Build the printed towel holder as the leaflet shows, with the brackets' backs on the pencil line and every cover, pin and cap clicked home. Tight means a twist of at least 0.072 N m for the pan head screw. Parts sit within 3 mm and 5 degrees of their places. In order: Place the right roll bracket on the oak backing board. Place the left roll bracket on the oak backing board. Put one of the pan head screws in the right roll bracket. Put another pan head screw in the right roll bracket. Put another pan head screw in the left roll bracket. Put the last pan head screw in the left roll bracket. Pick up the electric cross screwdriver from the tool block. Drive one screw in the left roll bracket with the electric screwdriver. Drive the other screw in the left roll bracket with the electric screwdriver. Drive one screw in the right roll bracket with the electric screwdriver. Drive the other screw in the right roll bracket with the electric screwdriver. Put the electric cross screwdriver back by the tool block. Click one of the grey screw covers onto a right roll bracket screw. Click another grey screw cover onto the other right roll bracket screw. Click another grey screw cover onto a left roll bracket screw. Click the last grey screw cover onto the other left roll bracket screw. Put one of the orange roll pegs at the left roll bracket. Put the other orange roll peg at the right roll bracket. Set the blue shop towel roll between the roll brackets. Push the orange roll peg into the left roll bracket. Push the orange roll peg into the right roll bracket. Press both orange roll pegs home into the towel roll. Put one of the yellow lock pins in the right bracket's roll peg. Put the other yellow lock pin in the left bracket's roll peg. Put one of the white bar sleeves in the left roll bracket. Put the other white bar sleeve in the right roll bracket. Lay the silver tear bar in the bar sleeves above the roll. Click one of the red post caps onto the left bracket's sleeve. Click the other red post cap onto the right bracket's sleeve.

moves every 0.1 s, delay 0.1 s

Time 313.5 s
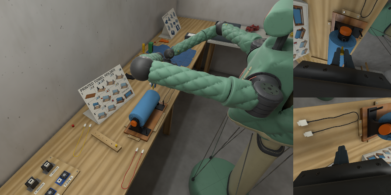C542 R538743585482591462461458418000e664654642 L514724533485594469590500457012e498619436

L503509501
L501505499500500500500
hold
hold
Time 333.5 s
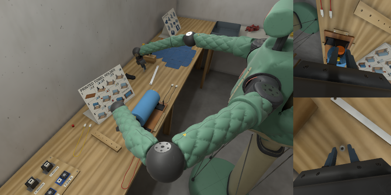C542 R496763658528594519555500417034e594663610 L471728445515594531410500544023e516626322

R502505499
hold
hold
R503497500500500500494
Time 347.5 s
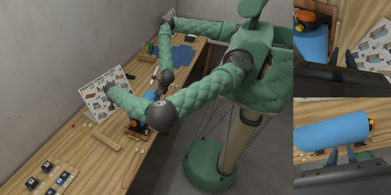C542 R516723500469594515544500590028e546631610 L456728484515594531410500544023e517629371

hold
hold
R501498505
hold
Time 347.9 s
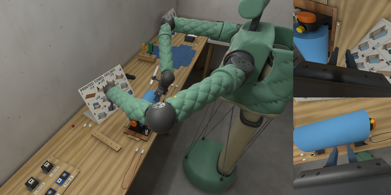C542 R516723500469594515544500590028e546631611 L456728484515594531410500544023e516628372

hold
hold
hold
hold
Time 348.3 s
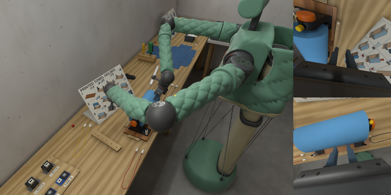C542 R516723500469594515544500590028e546631611 L456728484515594531410500544023e517628371

R500496515
R499494531500501500500
R499491546
R500489552500502500506
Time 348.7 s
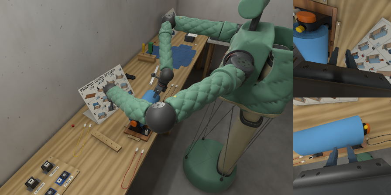C542 R516722511469594515545500589028e550628620 L456728484515594531410500544023e517628372

R499487557
R500488557500502500500
R501488555500502500500
R500487556500503500500
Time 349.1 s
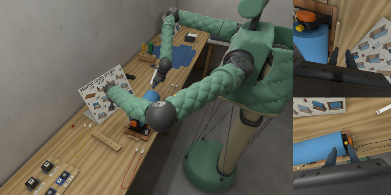C542 R515717534469594516547500588034e562624641 L456728484515594531410500544023e517628371

R500487556
R500488556500502500500
R500488557501502500500e534490538
R500489557501502500500e534491534
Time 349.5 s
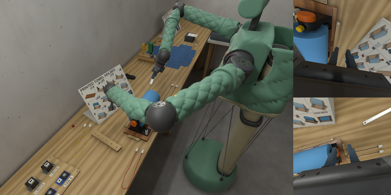C542 R515712558470594517550500587034e577619659 L456728484515594531410500544023e517628371

R500489557500503500500e536495534
R501489555e536498531
R501489556500502500500e536496528
R500489558501502500500
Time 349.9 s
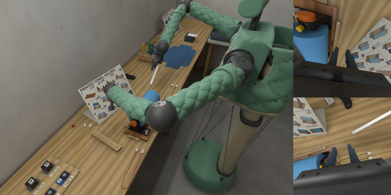C542 R514708582471594518552500585034e594616674 L456728484515594531410500544023e517629371

R500489556501502500500
R500490557500502500500
R500491558500503500500
R500492557e532500517
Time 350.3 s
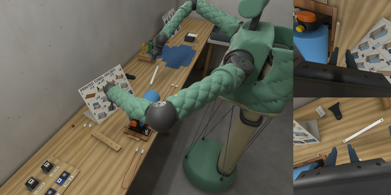C542 R514705606471594519555500583034e612615685 L456728484515594531410500544023e517629371

R499492556500502500500
R499492556500502501500
R499493557500502500500
R499493558501502500500e524503510
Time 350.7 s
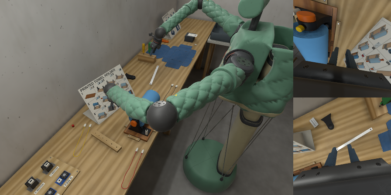C542 R513702629472594519557500582034e627616692 L456728484515594531410500544023e517629371

R499494556501503500500e520503508
R499495556e519503507
R499496557500502500500e517505506
R498496559500502501500e515505505
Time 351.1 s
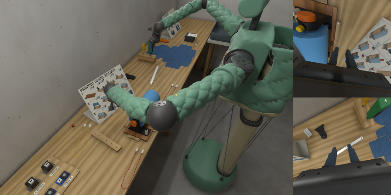C542 R512700653473594521560500580034e638616695 L456728484515594531410500544023e517629371

R498497558500502501500
R498499557500502500500
R498501557500503500500
R496501557
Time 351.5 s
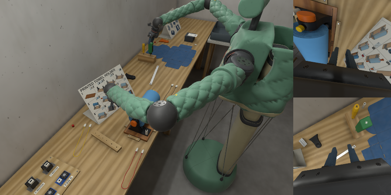C542 R510700677473594521562500578034e645619697 L456728484515594531410500544023e517629371

R496503557501502500500e497505500
R496505556501502500500
R495506555501502501500
R495509556500502500500
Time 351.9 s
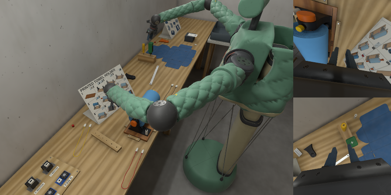C542 R508703701474594522565500576034e647621698 L456728484515594531410500544023e517629371

R494512554500502500500
R493516553e478512496
R492520551
R490524550
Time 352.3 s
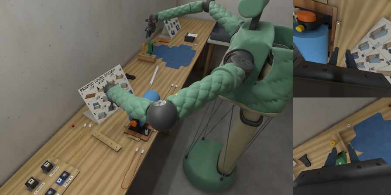C542 R505710724475594522566500575034e642626698 L456728484515594531410500544023e517628371

R488530544
R488535539
R486540533
R485545526
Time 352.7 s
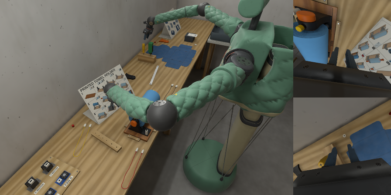C542 R499724741475594522566500575034e632635695 L456728484515594531410500544023e517629371

R485548517
R486548509
R488540502e460532481
R491533499
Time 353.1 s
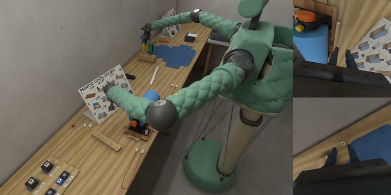C542 R493744747475594522566500575034e619647690 L456728484515594531410500544023e517629371

R495517498
hold
hold
hold
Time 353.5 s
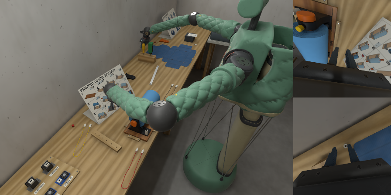C542 R491749746474594523566500575034e616650688 L456728484515594531410500544023e517629371

R500505499
R498509499
R499508499
R500501499
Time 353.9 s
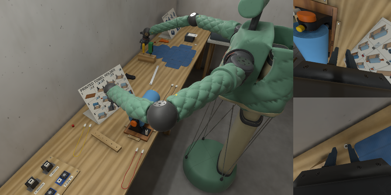C542 R490752746474594523566500575034e614652687 L456728484515594531410500544023e517629371

hold
hold
hold
hold
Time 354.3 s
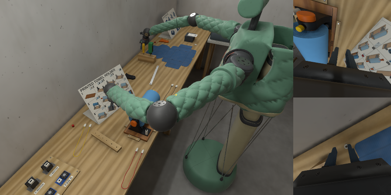C542 R491752746474594523566500575034e615652687 L456728484515594531410500544023e517629371

hold
hold
hold
R504506502
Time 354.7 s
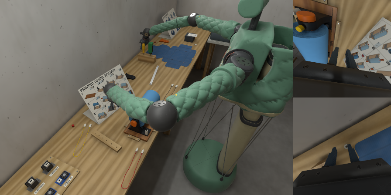C542 R490752746474594523566500575034e615652687 L456728484515594531410500544023e517629371

R506514504
R507519505
R506518505
R505516504
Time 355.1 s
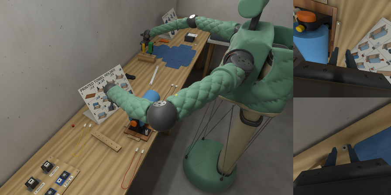C542 R492759748474594523566500575034e614657686 L456728484515594531410500544023e517629371

R504513502
R503510500
R502507500
hold
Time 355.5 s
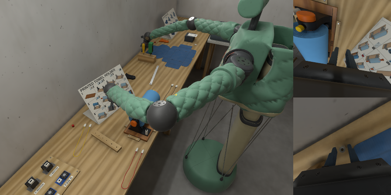C542 R493765749474594523566500575034e612660685 L456728484515594531410500544023e517629371

hold
hold
R502499499500501501494
hold
R502498500500500500500
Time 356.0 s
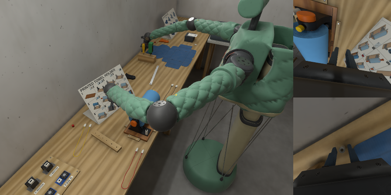C542 R493765749474594523567500575032e613661685 L456728484515594531410500544023e517629371

R501497500500500500494
hold
R502498499501500500494
hold
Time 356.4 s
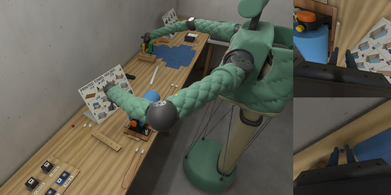C542 R493765749474594523567500575017e612661685 L456728484515594531410500544023e517629371

R502498499500500500494
hold
R501499500500500500494
hold
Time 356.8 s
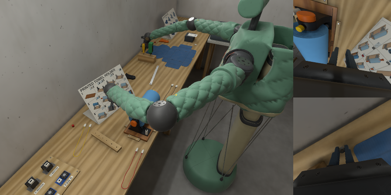C542 R493765749474594523567500575017e612661685 L456728484515594531410500544023e517629371

hold
R502498499
hold
hold
R508491499500499500500
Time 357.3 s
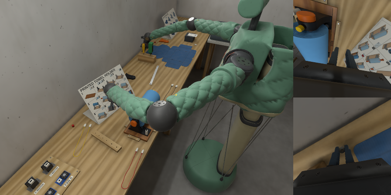C542 R493765749474594523566500575017e612661685 L456728484515594531410500544023e517629371

R516485498500498500500
R531482497500497500500
R544483492500494500500
R551484485499493500500e546483520
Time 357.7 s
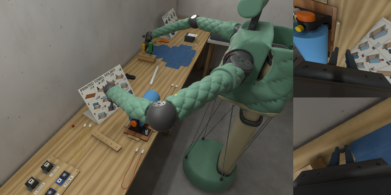C542 R501760747474594523564499577017e627653692 L456728484515594531410500544023e517629371

R550483476499492500500e547481517
R543483467499491500500
R538483461500491500500
R532483455500491500500
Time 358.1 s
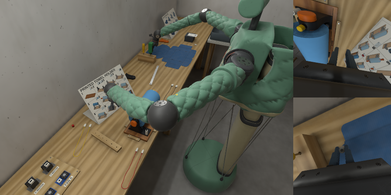C542 R520754736470594519554500584017e650644700 L456727484515594531410500544023e517629371

R527483452499491499500
R522484448499491499500
R518483446499491500500e514491502
R515484445500491500500
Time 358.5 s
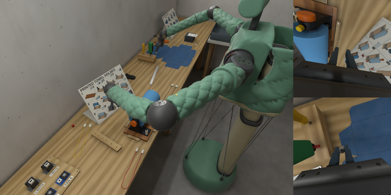C542 R530747716468594515543500590017e664640701 L456728484515594531410500544023e517629371

R511485446500491500500
R509486445500491499500
R507486444499491499500
R505487443499491500500e491497500
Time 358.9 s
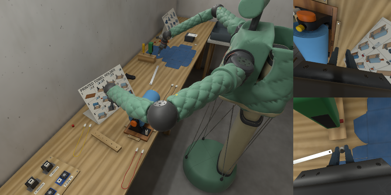C542 R534741693467594512531499595017e668638702 L456728484515594531410500544023e517629371

R504487444500492500500e487496499
R503487444500492500500e484497499
R502488443500491500500e482499499
R501489444499491500500e478497498
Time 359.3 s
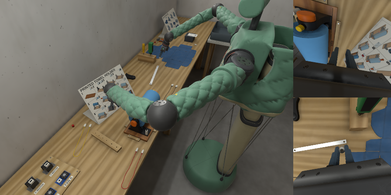C542 R536736670466594508519499598017e666636702 L456728484515594531410500544023e517628371

R500490443499491500500
R500490444500491500500
R499490443500491500500
R499490444500492500500e465497495 Le494501508
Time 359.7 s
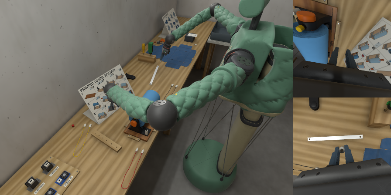C542 R535732646465594503506499600017e657635701 L456728484515594531410500544023e517628371

R498491442499491500500e461497493
R498491444500491500500e460498492
R498491444500491500500e459499491
R498493444500492500500e456500489
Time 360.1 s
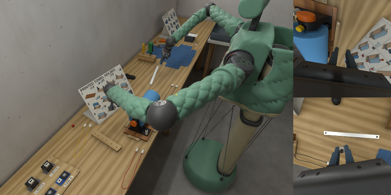C542 R533729622465594499494499600017e642634698 L456727484515594531410500544023e517628371

R498495445499492500500e455501487 Le495503506
R498493444499491500500e454498485
R498494444500491500500
R497495444500491500500
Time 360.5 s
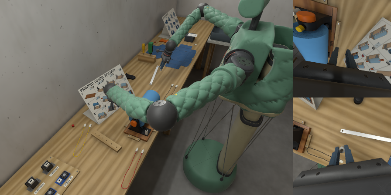C542 R532727599466594494481499598017e625633692 L456728484515594531410500544023e517628371

R498497443500491500500
R498497442499491500500e451503476
R499497444499492500500e451502472
R499498443500491500500
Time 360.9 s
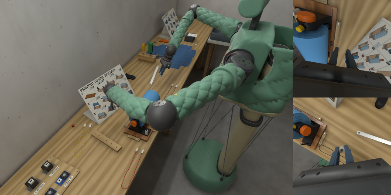C542 R530726575467594490469500595017e605634683 L456728484515594531410500544023e517629371

R500500443500491500500
R501503444500491500500
R503504444500492501500
R505506445499492501500e458511462
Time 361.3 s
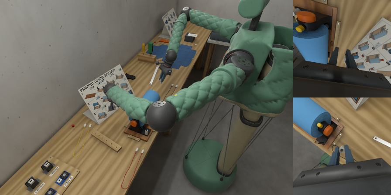C542 R529727551469594486457499590017e586637669 L456728484515594531410500544023e517628371

R507509447499492500500
R508511455500492500500
R510512463500493500500
R509510474500495500500
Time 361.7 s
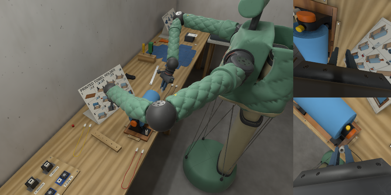C542 R532731530471594483447499585017e572642655 L456728484515594531410500544023e517628371

R507508483499497500500
R505508492
R503509497
hold
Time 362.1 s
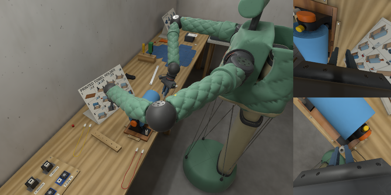C542 R534736523472594481444500583017e569646652 L456728484515594531410500544023e517628372

R502501500
hold
hold
hold
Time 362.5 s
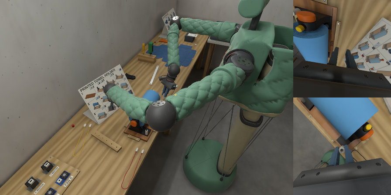C542 R534737523471594481444500583017e569646651 L456728484515594531410500544023e517628371

hold
R501499502
hold
hold
hold
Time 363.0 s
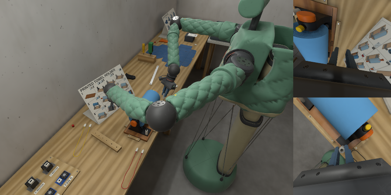C542 R534737523471594481444500583017e569646652 L456728484515594531410500544023e517628371

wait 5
R501506501
R500512501
R500514500
R500511500
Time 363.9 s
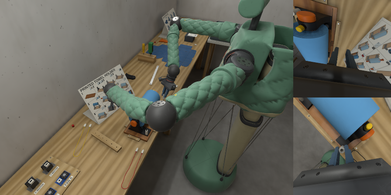C542 R533740523472594481444500583017e569649651 L456728484515594531410500544023e517628371

R501510500
R502508500
R502506500
R502505501
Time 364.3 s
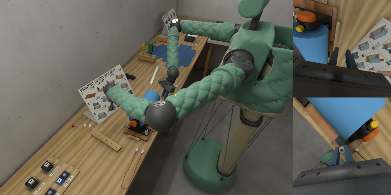C542 R533745523472594481444500583017e569652651 L456728484515594531410500544023e517628371

hold
hold
hold
R501505500
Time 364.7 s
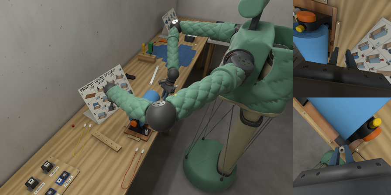C542 R533746523471594481444500583017e569653651 L456728484515594531410500544023e517628371

R501512500
R502515500
R501515501
R501515501
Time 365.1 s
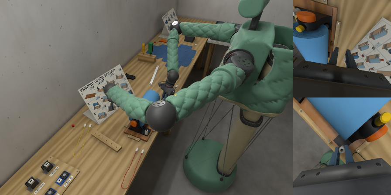C542 R533752523472594481444500583017e570657650 L456728484515594531410500544023e517628371

R502515500
R502513500500500501500
R501510500500500501512
hold
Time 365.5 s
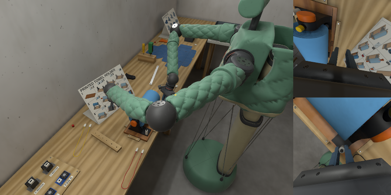C542 R533758523471594481444500583017e570661650 L456728484515594531410500544023e517628371

hold
hold
R502499500
hold
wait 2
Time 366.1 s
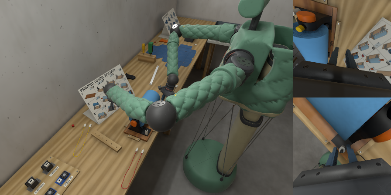C542 R533758523471594481444500583029e570662649 L456728484515594531410500544023e517628371

R501485501
R501471501
R502462503500503499500
R503461506500508499500
R502465511501513498500
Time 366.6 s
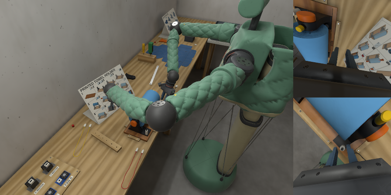C542 R533747524471594482447500585029e570653652 L456728484515594531410500544023e517628371

R502472516501517498522
R501478521501519498500
R499481524501519497500
R498484527501519497500e508491510
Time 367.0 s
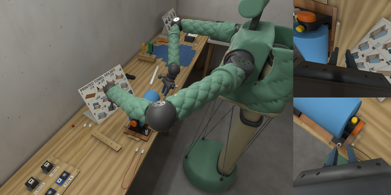C542 R533736531470595490469500595041e573649656 L456728484515594531410500544023e517628372

R497487527501520497500
R497489527501520497500
R496490529500519497500
R496492530500519498500
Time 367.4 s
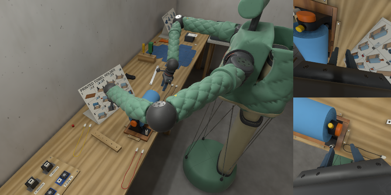C542 R532731542473596499497500600051e578646661 L456728484515594531410500544023e517628371

R495493530500519498500
R495494529500519497500
R495495529500519497500
R495495529499520498500
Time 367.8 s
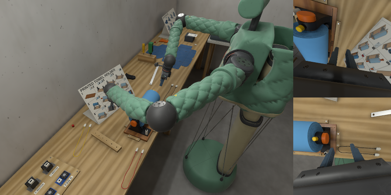C542 R529729554478597505524500597051e584646667 L456728484515594531410500544023e517629371

R495496529499520498500
R495497529499519497500
R495497529499519497500
R495497529499519498500
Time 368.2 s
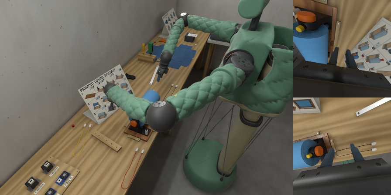C542 R526728567484598509551500586051e591646673 L456728484515594531410500544023e517629371

R495498528498519498500
R494498528498519498500e511502508
R494498528498519498500e511502508
R494498528498519499500e511503507
